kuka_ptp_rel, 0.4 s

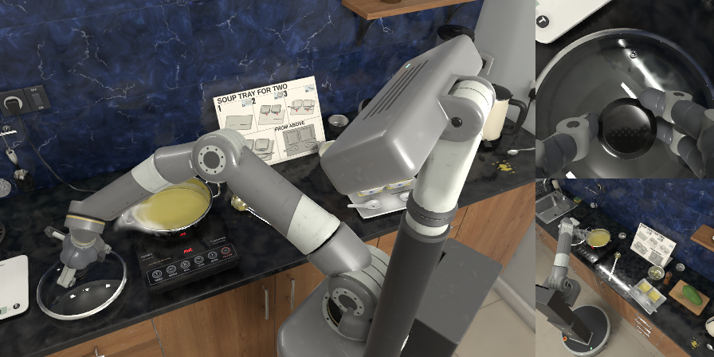R joints -5 57 31 76 -56 39 109, 766 319 81, 37 17 -91, 41 -91 0, 45, tips 0 -34 175, 30 23 178, 0 35 178, -30 100 174. Torso joints 863. Base. Camera -147 517 1086, 50 -56 -66, -75 -66 -1

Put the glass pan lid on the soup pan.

PTP_REL {A1 1.16, A2 -5.60, A3 3.96, A4 0.13, A5 0.62, A6 7.32, A7 -3.45}
GRIP(30.7)
SET_torso({t1 -0.9})
